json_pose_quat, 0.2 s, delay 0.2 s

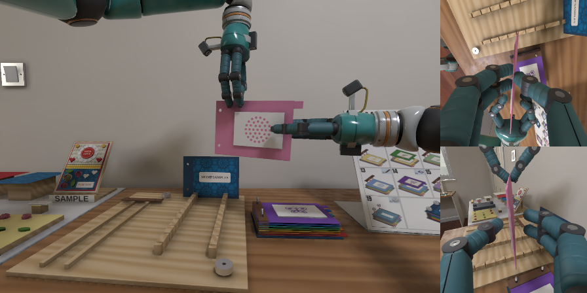R 586 201 215, -22 98 0, 98 22 0, 26, tips 0 -22 146, 12 21 147, -12 21 147. L 563 292 274, -4 -2 -100, 97 22 -5, 0, tips 0 7 145, 12 -7 146, -12 -7 146. Base. Head 36 4. Camera 172 53 213, 81 58 -8, 58 -81 0
{"right": {"position": [0.586, 0.201, 0.215], "rotation": [0.551, -0.441, -0.552, -0.444], "gripper": 0.026, "thumb": [0.000, -0.022, 0.146], "index": [0.012, 0.021, 0.147], "middle": [-0.012, 0.021, 0.147]}, "left": {"position": [0.563, 0.292, 0.274], "rotation": [0.010, -0.623, -0.782, 0.022], "gripper": 0.000, "thumb": [0.000, 0.007, 0.145], "index": [0.012, -0.007, 0.146], "middle": [-0.012, -0.007, 0.146]}, "base": [0.000, 0.000, 0.000], "head": [0.620, 0.077]}

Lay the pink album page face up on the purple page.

{"right": {"position": [0.586, 0.203, 0.214], "rotation": [0.550, -0.442, -0.552, -0.444], "gripper": 0.018, "thumb": [0.000, -0.016, 0.145], "index": [0.012, 0.016, 0.147], "middle": [-0.012, 0.016, 0.147]}, "left": {"position": [0.563, 0.291, 0.274], "rotation": [0.009, -0.622, -0.782, 0.022], "thumb": [0.000, -0.005, 0.139], "index": [0.012, 0.001, 0.142], "middle": [-0.012, 0.002, 0.142]}}
